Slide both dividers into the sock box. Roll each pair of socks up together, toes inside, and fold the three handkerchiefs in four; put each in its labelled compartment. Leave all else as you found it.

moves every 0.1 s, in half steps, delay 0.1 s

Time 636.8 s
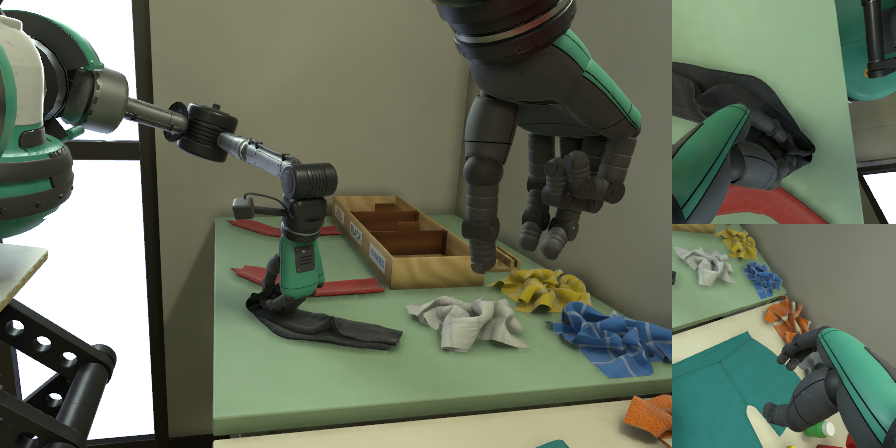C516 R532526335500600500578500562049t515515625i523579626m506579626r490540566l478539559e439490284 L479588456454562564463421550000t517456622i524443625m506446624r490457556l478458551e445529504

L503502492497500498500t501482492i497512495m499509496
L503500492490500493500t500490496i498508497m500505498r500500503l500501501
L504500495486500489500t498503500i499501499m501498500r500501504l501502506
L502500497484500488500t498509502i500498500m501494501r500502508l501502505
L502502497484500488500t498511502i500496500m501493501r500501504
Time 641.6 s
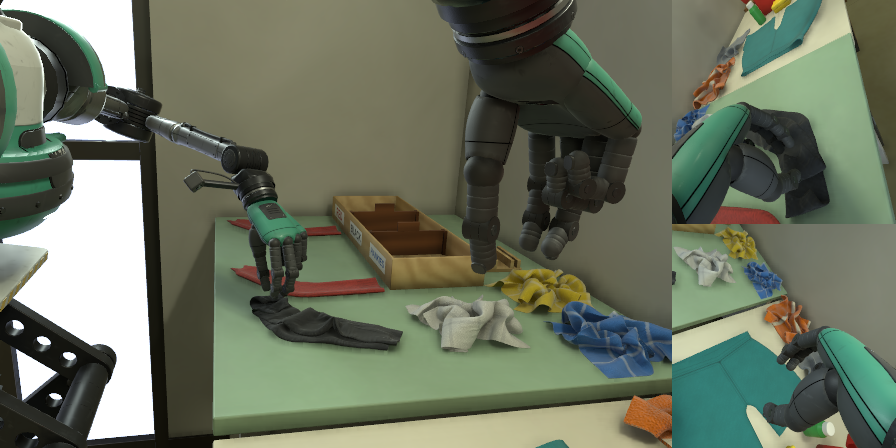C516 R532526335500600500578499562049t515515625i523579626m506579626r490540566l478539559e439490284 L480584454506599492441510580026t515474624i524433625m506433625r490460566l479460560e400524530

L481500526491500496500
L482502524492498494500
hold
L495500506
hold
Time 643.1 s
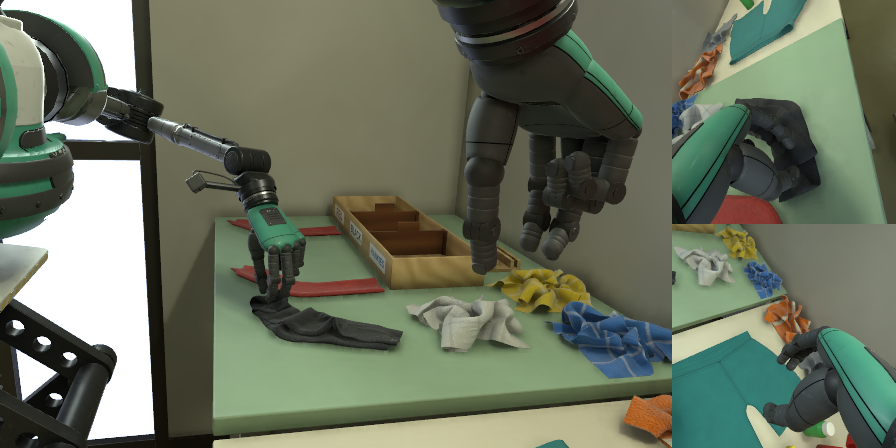C516 R533526335500600500578500562049t515515625i523579626m506579626r490540566l478539559e439490284 L479587457500600500441500581021t515470624i524435625m506435625r490460566l479461560e402525529

L500514500t500499500i500501500m500501500r501500500
Lt499505502i501498501m500498501r500501501l500500501
hold
Lt500501500i500501500m500501500
Lt500495499i499503499m500503499
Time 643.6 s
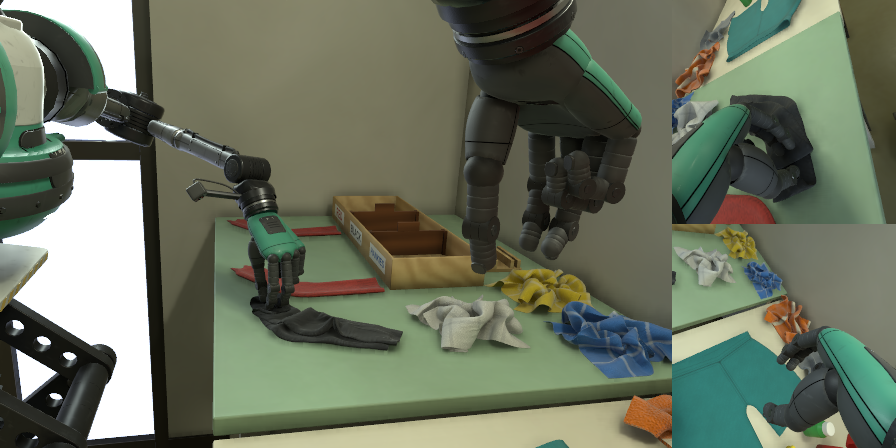C516 R532526335500600500578500562049t515515625i523579626m506579626r490540566l478539559e439490284 L479590457500600500441500581020t515470625i524435625m506435625r490460566l478461559e402526529

L501498498t500497500i500503500m500503500
Lt500498500i500501500m500501500
Lt501493498i500503499m500503499r500499499l501500499
Lt500499500i500501500m500501500r500499500l501500500
Lt500495499i500502500m500502500r500500499l500500499
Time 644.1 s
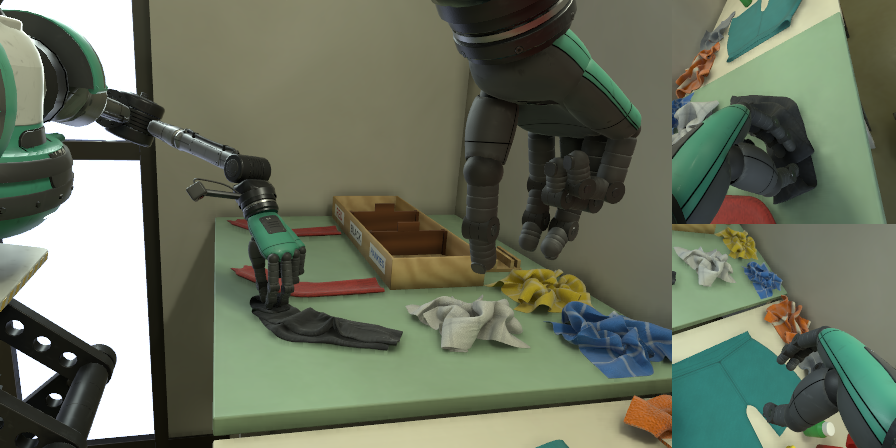C516 R532526335500600500578500562049t515515625i523579626m506579626r490540566l478539559e439490284 L479590456500600500441500581012t515466624i524439625m506439625r490460565l479461559e402526529

Lt499502501i500499501m500500501r500500501l500500501
L500500497t500501500
Lt500495499i499503499m500503499r500500499l500500499
Lt500501500i500501500m500501500r500500501l500501500
Lt500495499i500503499m500503499r500500499l500500499
Lt500502501i501500500m500501500r500500501l500500501
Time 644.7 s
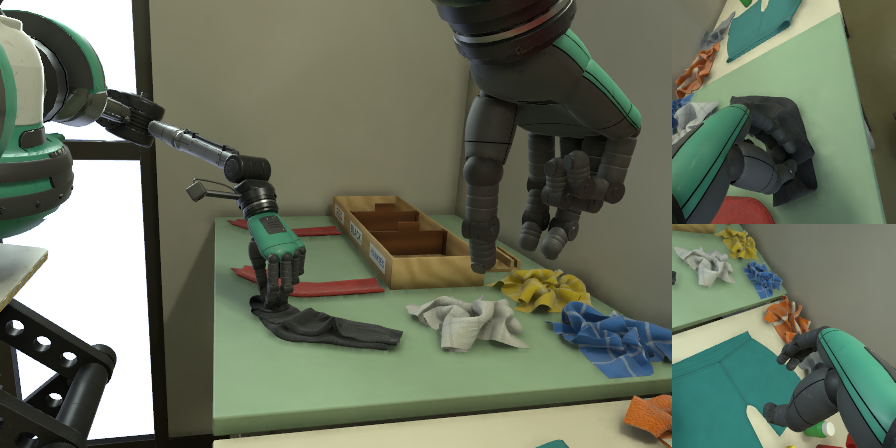C516 R532526335500600500578500562049t515515625i523579626m506579626r490540566l478539559e439490284 L479590456500600500441500581006t515463623i523441625m506441625r490460566l478461559e403526529

Lm499500500
Lt500496499i500502500m500503499r500500499l501500499
Lt500500501i500502501m500501501r499500500l501500500
Lt500496499i499501500m500501500r500500499
Lt500502501i500501500m500500501r500500501l500500501
Lt500497500i500505500m500504500
L501498498i500504501
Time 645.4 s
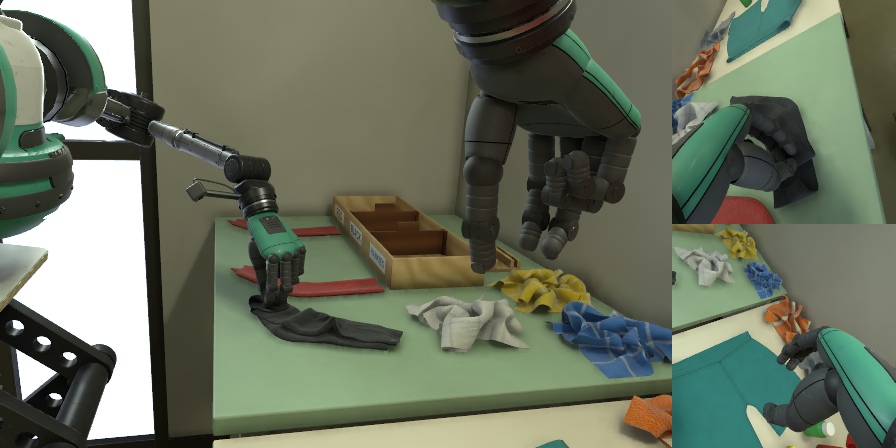C516 R532526335500600500578500562049t515515625i523579626m506579626r490540566l478539559e439490284 L479590456500600499441500581002t515461624i523443625m506444625r490460566l479461559e403526529

Lt500497500i500505500m500505500
Lt500496500i500506499m500505500
Li500506498m500505500
Lt500495500i500505499m500505500
hold
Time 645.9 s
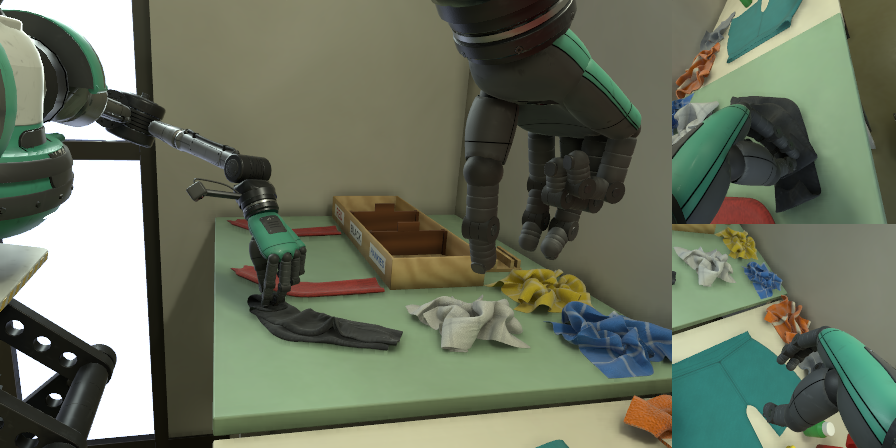C516 R532526335500600500578500562049t515515625i523579626m506579626r490540566l478539559e439490284 L479590456500600500441500581000t515459625i524450625m506450626r490460566l479461560e403526528

Lt500494498i499502499m500504498
Lt501487495i497506498m499507496r500500498l500500498
Lt501480492i496509496m498510494r500500497l501500497
Lt501480492m498511494r500500497
Lr500500497l501499497
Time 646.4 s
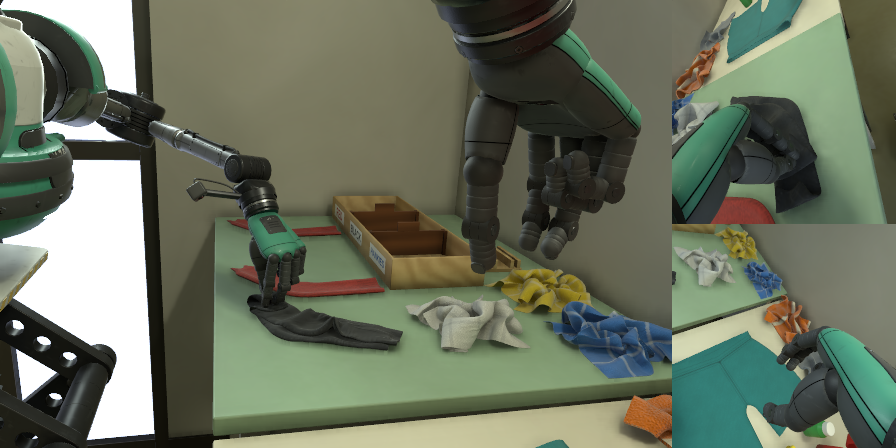C516 R532526335500600500578500562049t515515625i523579626m506579626r490540566l478539559e439490284 L479590456500600499441500581000t515457625i524451625m505452626r490460564l479461557e403526528

Lr500500497
Lr500500497l500500498
Lr500500497l500500498
Li497510496m502507496l500500498
Lr500499497l500499498
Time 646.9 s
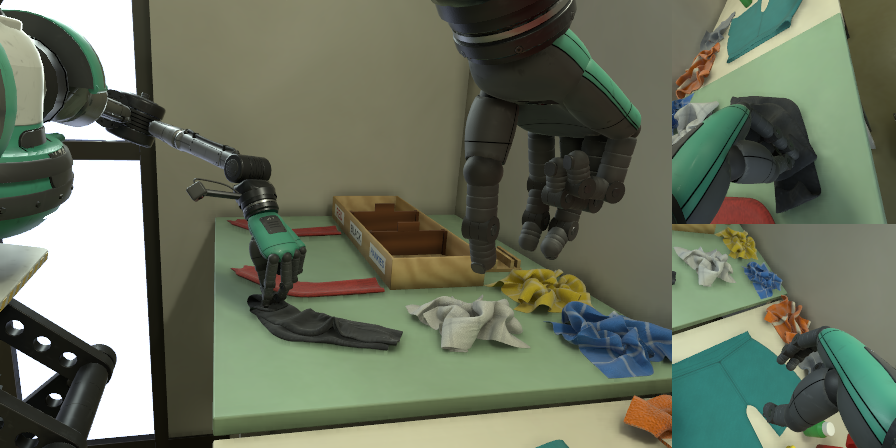C516 R532526335500600500578500562049t515515625i523579626m506579626r490540566l478539559e439490284 L479590456500600499441500581000t514455624i524450625m504454625r490460560l479460554e403526528

Ll500499498
hold
Lr500499499l500499499
Ll500499499
L499494504r499499499
L497490508r499499499
L496486509r499499499
